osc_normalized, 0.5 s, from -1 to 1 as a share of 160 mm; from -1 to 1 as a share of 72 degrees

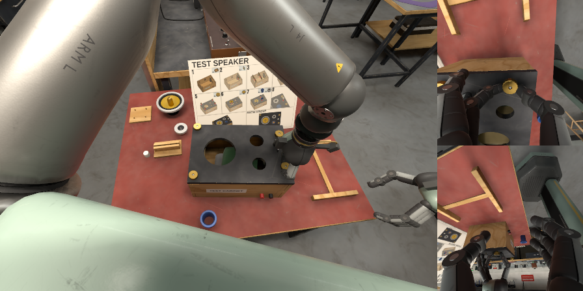R 363 -371 963, -6 57 -82, -99 -11 0, 70, tips 0 -45 145, 23 44 147, 0 43 147, -23 43 147. L 409 -118 960, 0 2 -100, -99 -10 0, 18, tips 0 18 143, 23 -78 145, 0 -17 145, -23 -78 145. Base. Camera 121 14 1473, 52 12 -85, 23 -97 0

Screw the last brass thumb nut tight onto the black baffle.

[0.000, 0.000, 0.000, 0.000, 0.000, 0.000, -0.12, 0.000, 0.000, 0.000, 0.000, 0.000, 0.000, 0.000, 0.000, 0.000, 0.000, 0.000, 0.000, 0.000, 0.007, 0.007, 0.000, 0.000, 0.000, 0.70, 0.000, 0.235, 0.146, 0.000, 0.000, 0.000, 0.000, -0.324, 0.269, 0.000, 0.000, 0.000, 0.000, 0.000, 0.000]
